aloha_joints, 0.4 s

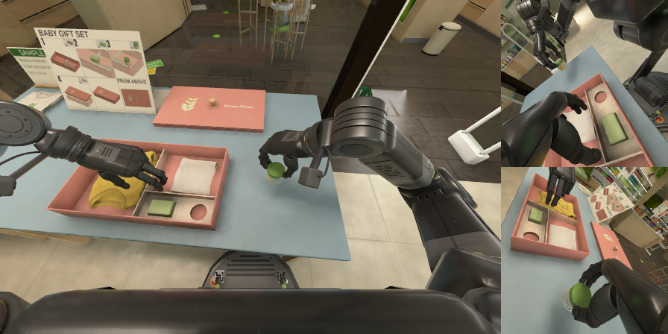R joints 58 37 -45 138 63 -92 28, 345 -68 142, 1 0 -100, 61 79 1, 40, tips 15 18 124, 23 73 125, 6 74 126, -10 43 56, -22 41 51. L joints 69 88 -62 126 121 -70 -56, 303 277 129, 0 0 -100, -2 100 0, 75, tips 15 -2 124, 24 -91 126, 6 -92 126, -10 -40 66, -21 -39 60. Torso joints 239. Base. Head 0 52. Camera 109 0 515, 54 0 -84, 0 -100 0
[1.211, 1.540, -1.089, 2.198, 2.108, -1.215, -0.983, 0.78, 0.015, -0.002, 0.124, 0.024, -0.091, 0.126, 0.006, -0.092, 0.126, -0.010, -0.040, 0.066, -0.021, -0.039, 0.060, 1.019, 0.649, -0.780, 2.410, 1.107, -1.612, 0.492, 0.42, 0.015, 0.018, 0.124, 0.023, 0.073, 0.125, 0.006, 0.074, 0.126, -0.010, 0.043, 0.056, -0.022, 0.041, 0.051, 0.239, 0.000, 0.000, 0.000, -0.002, 0.909]

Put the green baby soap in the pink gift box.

[1.232, 1.518, -1.062, 2.106, 2.119, -1.271, -0.979, 0.65, 0.015, -0.008, 0.124, 0.024, -0.086, 0.126, 0.006, -0.086, 0.126, -0.010, -0.040, 0.066, -0.021, -0.039, 0.060, 1.044, 0.598, -0.810, 2.396, 1.097, -1.628, 0.503, 0.27, 0.016, 0.033, 0.121, 0.023, 0.066, 0.124, 0.006, 0.067, 0.124, -0.010, 0.043, 0.055, -0.021, 0.041, 0.051, 0.239, 0.000, 0.000, 0.000, -0.001, 0.909]
